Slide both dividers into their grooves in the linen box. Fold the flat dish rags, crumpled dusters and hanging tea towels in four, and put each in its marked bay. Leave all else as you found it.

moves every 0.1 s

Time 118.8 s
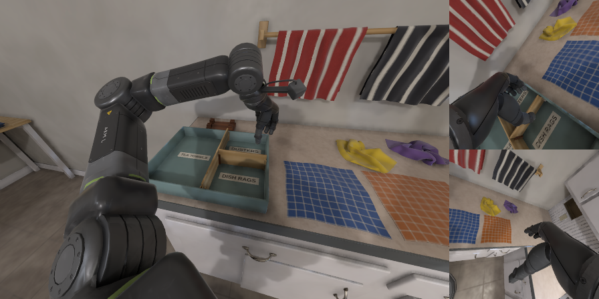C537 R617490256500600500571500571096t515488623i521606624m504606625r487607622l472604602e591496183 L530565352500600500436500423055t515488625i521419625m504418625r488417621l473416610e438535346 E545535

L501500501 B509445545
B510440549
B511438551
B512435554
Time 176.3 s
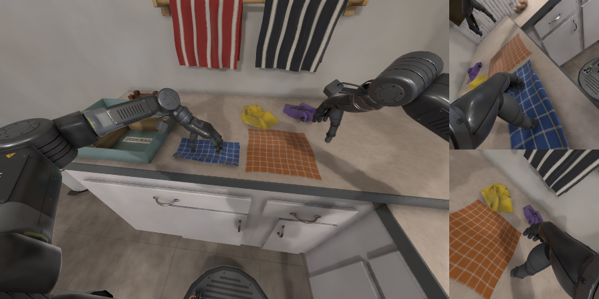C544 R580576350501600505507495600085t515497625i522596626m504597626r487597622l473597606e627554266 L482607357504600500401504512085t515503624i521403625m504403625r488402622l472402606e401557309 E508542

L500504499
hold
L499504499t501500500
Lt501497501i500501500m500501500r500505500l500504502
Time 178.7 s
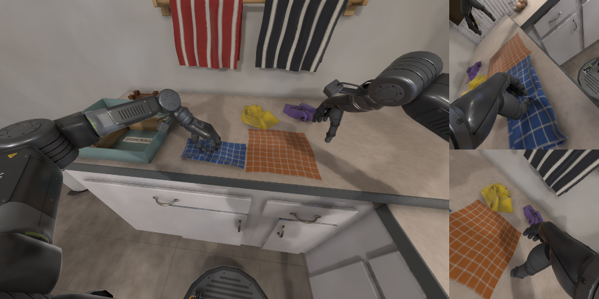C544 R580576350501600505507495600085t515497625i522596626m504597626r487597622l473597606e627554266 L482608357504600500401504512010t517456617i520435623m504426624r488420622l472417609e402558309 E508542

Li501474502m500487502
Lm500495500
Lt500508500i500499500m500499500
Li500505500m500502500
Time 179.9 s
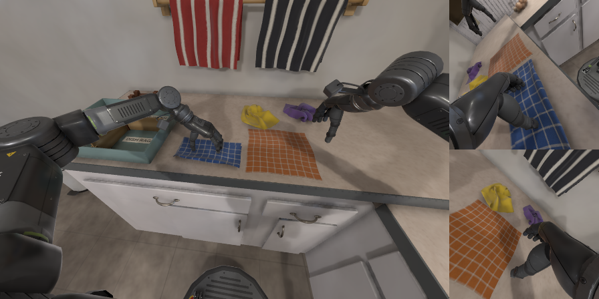C544 R580576350501600505507495600085t515497625i522596626m504597626r487597622l473597606e627554266 L482606356503600500401503512087t515505624i521403625m504404626r488403622l473404606e402557309 E508542

L503499499
L503500499
L502500499
L502500498
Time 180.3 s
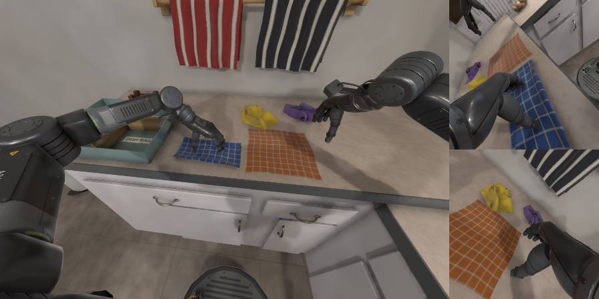C544 R580576350501600505507495600085t515497625i522596626m504597626r487597622l473597606e627554266 L483606356502600499401502512089t515505625i521401625m504402625r488401622l472401605e403557310 E508542

L502500498
L503500498
L502500499
hold
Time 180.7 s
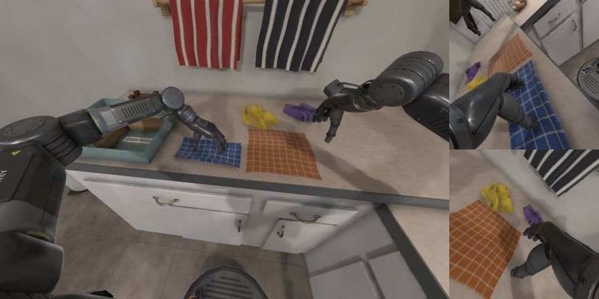C544 R580576350501600505507495600085t515497625i522596626m504597626r487597622l473597606e627554266 L484606356502600499401502512089t515505625i521401625m504402625r488401622l472401605e404557310 E508542

hold
L500499499
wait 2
L499500499
L499502499
L499503499
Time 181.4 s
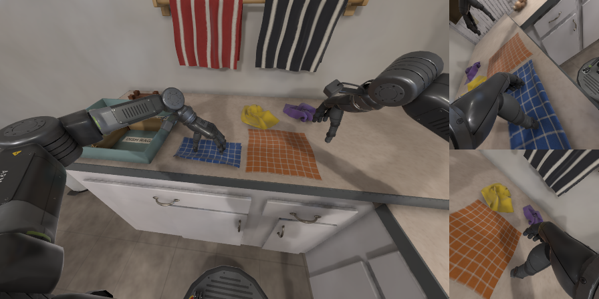C544 R580576350501600505507495600085t515497625i522596626m504597626r487597622l473597606e627554266 L484607356502600499401502512089t515505625i521401625m504402625r488401622l472401605e404557310 E508542

L500504499
L500504499r500502500l500502501
Lt500495501i500503501m500501500r500506500l500505502
L499504499t500489502i500505501m500503500
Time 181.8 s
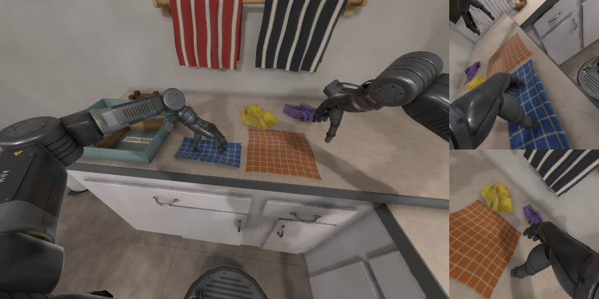C544 R580576350501600505507495600085t515497625i522596626m504597626r487597622l473597606e627554266 L485607356502600500401502512089t515506624i521403626m504402625r488405622l473404607e404557310 E508542

hold
Li500503500
hold
Lt500494501
Lt500496500i500499500r500501500
L499503499t500498500i500498500m500499500
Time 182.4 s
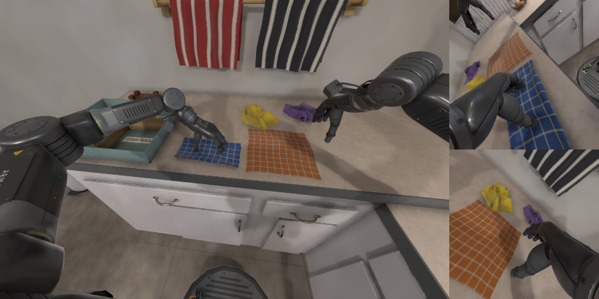C544 R580576350501600505507495600085t515497625i522596626m504597626r487597622l473597606e627554266 L485607357501600500401501512083t515503625i521406626m504404625r488407622l473406607e404557311 E508542

L499503499500501499500l500501501
Lt500499500r500501500
hold
Li500499499
L499503499500500500500t499500500
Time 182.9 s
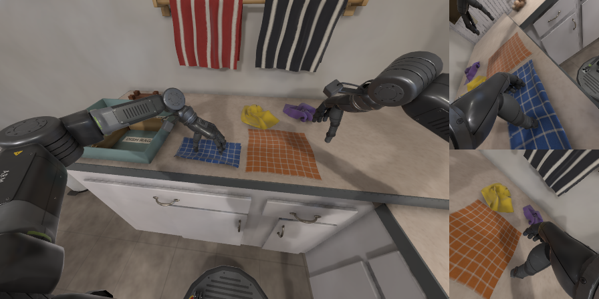C544 R580576350501600505507495600085t515497625i522596626m504597626r487597622l473597606e627554266 L485607357501600500401501512085t515503625i521405626m504403625r488408622l473407608e404557310 E508542

L499504499
L500504499500500501500
Lt500499500m500501500r500501500
L499504499l500501500
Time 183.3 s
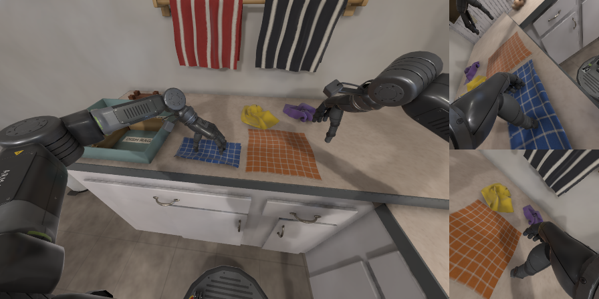C544 R580576350501600505507495600085t515497625i522596626m504597626r487597622l473597606e627554266 L485607357501600500401501512085t515504624i521404625m504404625r488408622l473407608e404557311 E508542

hold
Li500501500
hold
Lr500501500
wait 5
L499505499r500497500l500498500
Li500501500
Lt500490502i500506501m500503501r500501500l500501501
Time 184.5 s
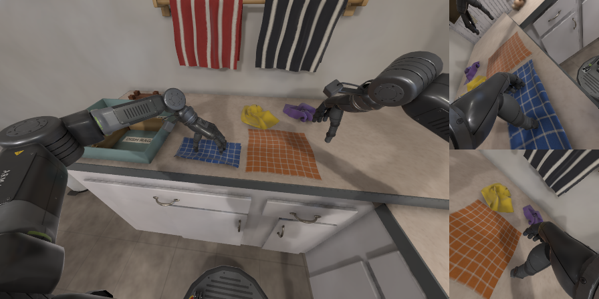C544 R580576350501600505507495600085t515497625i522596626m504597626r487597622l473597606e627554266 L485607357501600500401501512085t516504624i521405625m504404625r488408622l473406607e404557311 E508542

L498504499t500481502i499510501m500505501
Lt500477501i499511501m500507500
Lt501468499i499514500m500509500
Lt502466495i500516499m500510499r500503500l500502501
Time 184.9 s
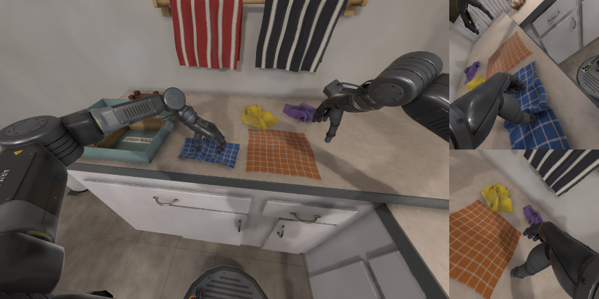C544 R580576350501600505507495600085t515497625i522596626m504597626r487597622l473597606e627554266 L485607357500600501401500512060t514488626i520416626m504411625r488410622l473409609e404557311 E508542

Lt503472494i500515498m500510499r500506500l499505501
L500505498t502481493i500518496m500517498r500511500l500510500
Lt501494497i500512498m500512499r500508500l500508500
Lt499512503i500499501m500501501r500501500l500501500
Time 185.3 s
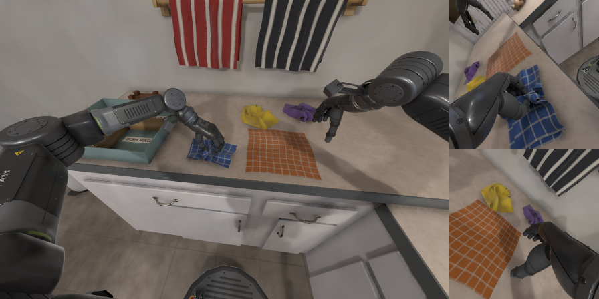C544 R580576350501600505507495600085t515497625i522596626m504597626r487597622l473597606e627554266 L485607356501600500401501512014t517459619i520434623m504428623r488420622l473419609e404557310 E508542

Lt498529505i501482502m500488502r500494500l500494500
L498502499t498532505i501479502m500484502r500492500l500492500
Lt499529502i501479501m500486501
Lt500523500i500486500m500490500
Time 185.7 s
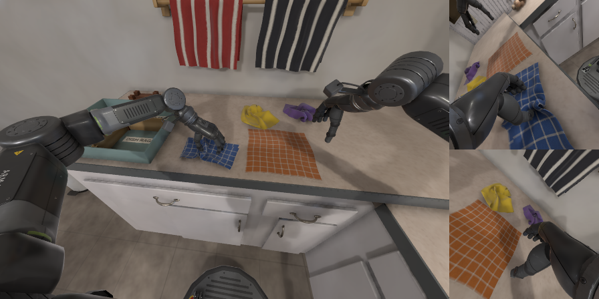C544 R580576350501600505507495600085t515497625i522596626m504597626r487597622l473597606e627554266 L485607357501600500401501512058t514487625i521414626m504414625r488413622l473411609e404557311 E508542

Lt501518499i500496500
Lt501511498i500501500
Lt501497500i500504500m500503501r500502500l500502500
Li500504500m500504501
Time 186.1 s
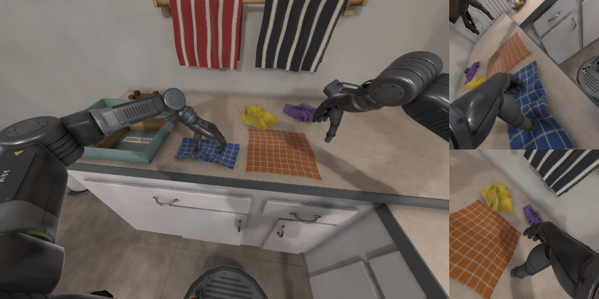C544 R580576350501600505507495600085t515497625i522596626m504597626r487597622l473597606e627554266 L485607357501600500401501512078t515503623i521410625m504410625r488412622l473411609e404557310 E508542

L499504498t500492501i500505500
Lt500493501m500503500
L498505499t500493500m500503500
Lt500491501i500503500m500502500r500503500l499502500
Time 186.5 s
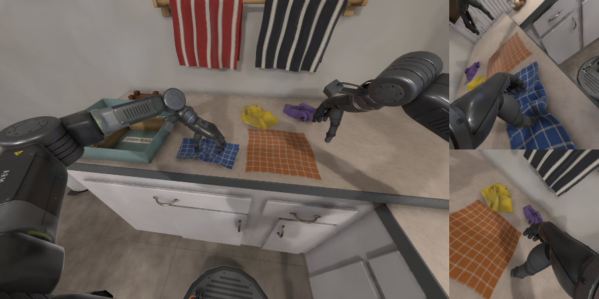C544 R580576350501600505507495600085t515497625i522596626m504597626r487597622l473597606e627554266 L485607357501600501401501512068t515496624i521414625m504413625r488414622l473413609e404557311 E508542

Lt501475499i499512500m500506500r500505500l499504500
Lt503462495i499520498m500510499r500505500l500505500
Lt503461492i499521497m500512498r500505500l500504500
L499504499t503475493i500517497m500513499r500509500l500508500
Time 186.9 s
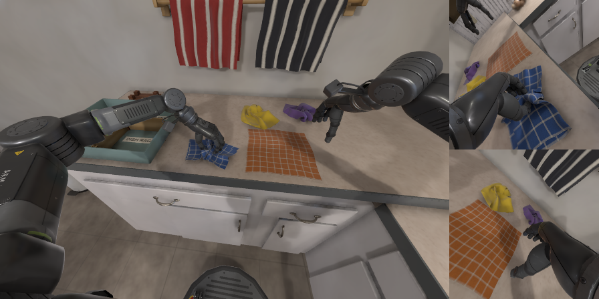C544 R580576350501600505507495600085t515497625i522596626m504597626r487597622l473597606e627554266 L485607357501600500401501512017t517460620i520431624m504425623r488420622l473418609e404557311 E508542

L498503499t501493497i500509499m500508500r500507500
Lt499510503i500499501m500500501r500501500l500502500
Lt498525506i501487502m500491502r500495500l500495500
Lt498528506i501484502m500489502r500493500l500494500
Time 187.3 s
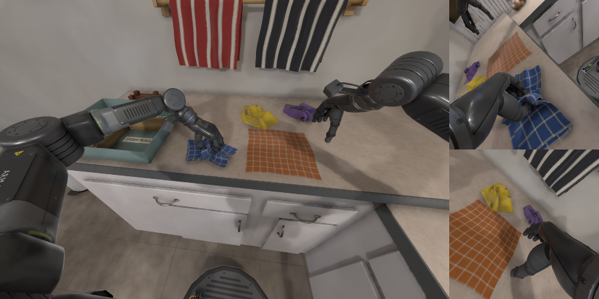C544 R580576350501600505507495600085t515497625i522596626m504597626r487597622l473597606e627554266 L485607357501600500401501512029t516472623i521431624m504426624r488422622l473420609e404558310 E508542

Li501483502m500489502l500495500
Lt500515501i500487501m500492501
Lt500512500i500491500
Lt500510500
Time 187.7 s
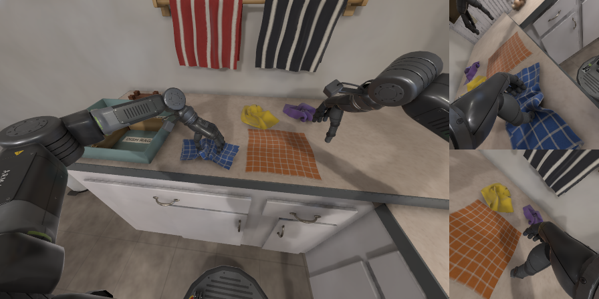C544 R580576350501600505507495600085t515497625i522596626m504597626r487597622l473597606e627554266 L485607357501600500401501512057t515488624i521415626m504417625r488419622l473417609e404557311 E508542

Li500498499
Lt501500500i500498500r500502500l500502500
Lt501487499i500505500m500502500
Lt502475497i500511500m500506499l500502500
Lt503466493i499517499m500509499
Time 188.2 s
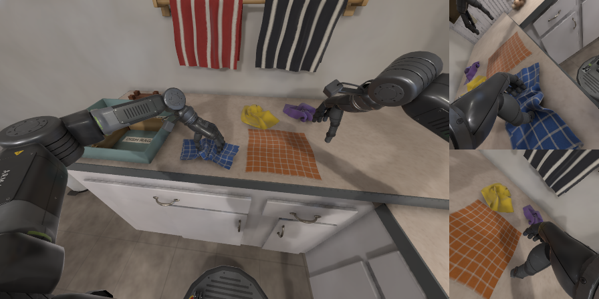C544 R580576350501600505507495600085t515497625i522596626m504597626r487597622l473597606e627554266 L485607357501600501401501512055t515486624i521416625m504417625r488420622l473418609e404557311 E508542

Lt502476495m500509499r500503500l500503500
Lt500491498i500510499m500507499r500507500l500507500
Lt499503502m500506500r500510500l500509500
Lt499506503i500502500m500503500r500507500
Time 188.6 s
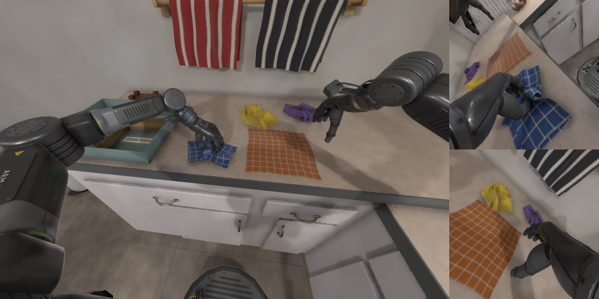C544 R580576350501600505507495600085t515497625i522596626m504597626r487597622l473597606e627554266 L485607356501600500401501512017t517460619i520429624m504428624r488425622l473423609e404558311 E508542

Lt499511503i500499500m500499501r500501500l500501500
Lt499517503i500495501m500495501r500495500l500495500
Lt499517502i500494501m500494501r500494500l500494500
Lt500516502i501494501m500494501
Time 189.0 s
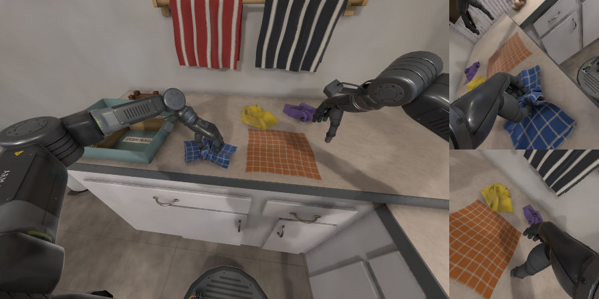C544 R580576350501600505507495600085t515497625i522596626m504597626r487597622l473597606e627554266 L485607357501600500401501512029t515472623i521428624m504428624r488426622l473424609e404557310 E508542

Lt500513501i501495501m500495501
Lt500511501i501496501
L498505499t500509501i500497501
Lt500498500i500501500m499500500r500504500l500504500
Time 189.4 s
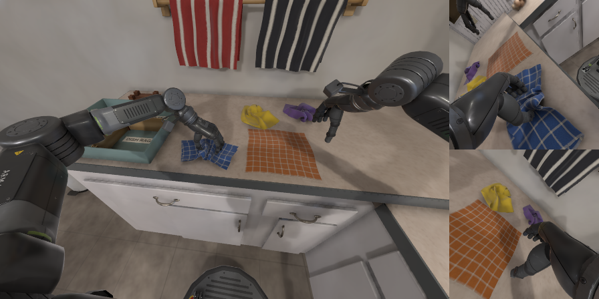C544 R580576350501600505507495600085t515497625i522596626m504597626r487597622l473597606e627554266 L485607357501600500401501512048t515486624i521424626m504423625r488424622l473422609e404557311 E508542

Lt501485498i499506499m500503499r500505500l500505500
Lt502474495i499512498m500506499
L499504498t503466491i499516496m500508498
Lt503470490i500517496m500509498r500503500l500503500
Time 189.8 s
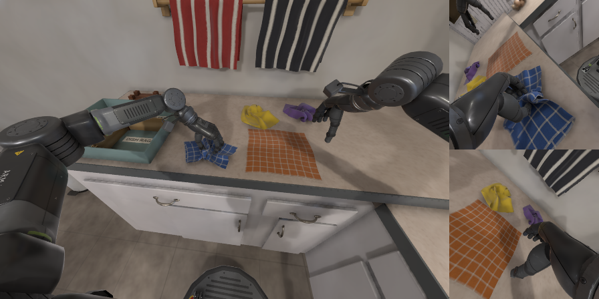C544 R580576350501600505507495600085t515497625i522596626m504597626r487597622l473597606e627554266 L485607357501600500401501512018t516463620i520433624m504428624r488428622l473426609e404558311 E508542

L498503499t501486495i500511498m500507499r500505500l500505500
L498503499t500499501i500506500m500505500r500506500l500506500
L498504499t499505503i500504500m500503501r499505500l500506500
Lt499507504i500502500r500505500l500505500
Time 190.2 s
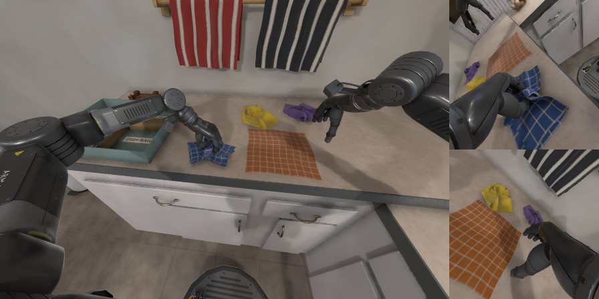C544 R580576350501600505507495600085t515497625i522596626m504597626r487597622l473597606e627554266 L485607356501600500401501512005t517456619i521438624m504434624r488434622l473432609e404558311 E508542

L498505499t499507503i500501500m500501501r500504500l500504500
Lt499506503i500500501
Lt499508502i500498501m500499501r500499500l500498500
Lt499509502i500497501m500499501r500497500
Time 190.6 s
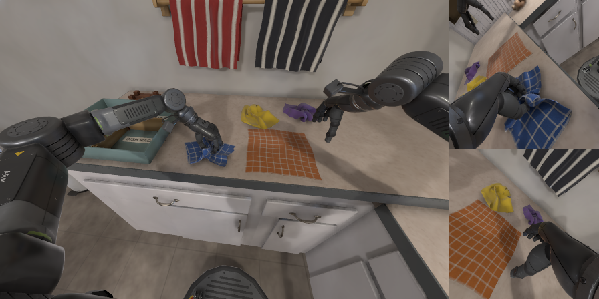C544 R580576350501600505507495600085t515497625i522596626m504597626r487597622l473597606e627554266 L485607357501600500401501512011t515463622i521439624m504435624r488438622l473436609e404558311 E508542

Lt500509502i500496501r500496500l500496500
Lt500505502m500498501r500501500l500501500
L498505499t501496499i500500501m500500501r500504500l500504500
Lt501487496i500505499m500503499
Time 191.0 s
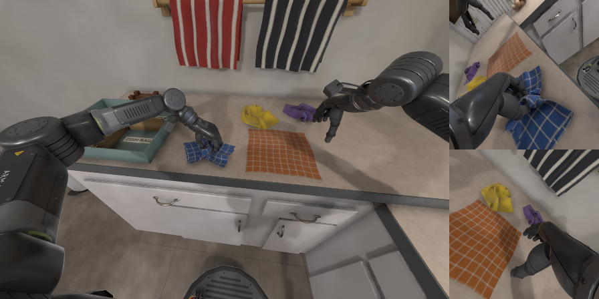C544 R580576350501600505507495600085t515497625i522596626m504597626r487597622l473597606e627554266 L485607357501600500401501512015t515466623i521437624m504435625r488437622l473435609e404558311 E508542

L498504499t502480493i500509498m500505499
Lt503473488i500514495m500508497
L498504499t503477489i500514495m500507498r500501500
Lt504472485i499518493m501509497r500502500l499502500
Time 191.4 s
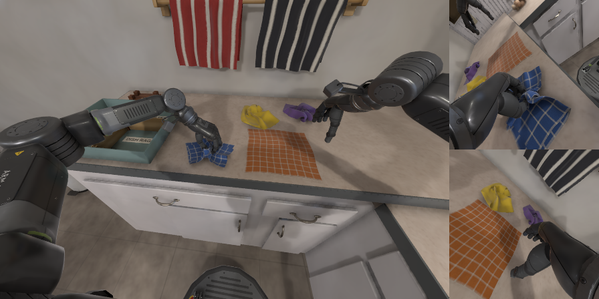C544 R580576350501600505507495600085t515497625i522596626m504597626r487597622l473597606e627554266 L485607357501600500401501512003t516457621i521439624m504438624r488439622l473437609e404558310 E508542

L498505498t504472484i499519493m501509497r500503500
Lt504471482i499520492m501510496l500502500
Lt504470482i499522491m500510496r500503499l500502500
L499504498
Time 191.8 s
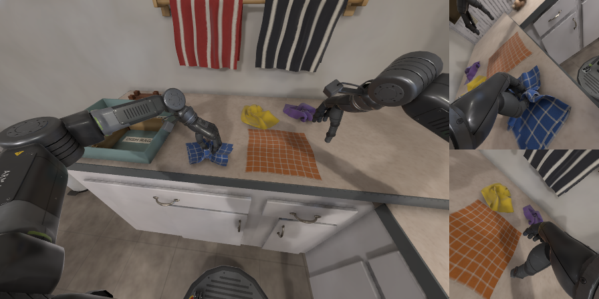C544 R580576350501600505507495600085t515497625i522596626m504597626r487597622l473597606e627554266 L485607357501600500401501512002t517456621i521439624m505439624r488440622l473439609e404558311 E508542

Lm500511496l500502500
Lt504470482r500502500
Li501523491r500502500
Lr500502500
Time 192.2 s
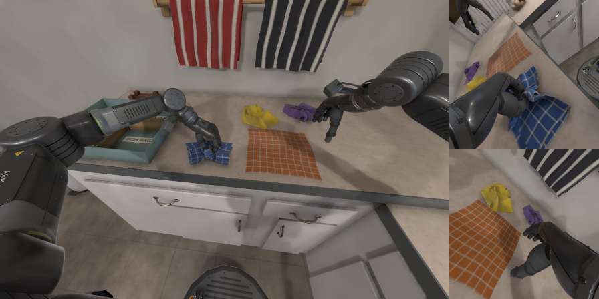C544 R580576350501600505507495600085t515497625i522596626m504597626r487597622l473597606e627554266 L485607356501600500401501512001t516456621i519439624m504440624r488442622l473441609e404558311 E508542

L498505499t504469481l500501500
Lm500511496r500503500
Lt501467480m500512495l500501500
Ll500501500
L498505498
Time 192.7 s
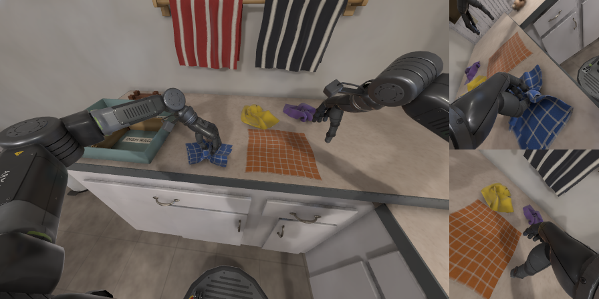C544 R580576350501600505507495600085t515497625i522596626m504597626r487597622l473597606e627554266 L485607357501600500401501512002t520457621i528440625m504440625r487443622l473443609e404558310 E508542

Lr500502499
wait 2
L498500498
L498495498
L499486498
L499478499i491522491l500501500
